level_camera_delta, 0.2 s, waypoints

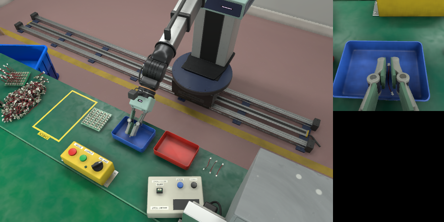R -122 764 528, -36 58 -73, -90 0 44, 8. Camera 786, 0 78 63, 100 0 0

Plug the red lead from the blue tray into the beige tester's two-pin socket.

R500504500500500500501
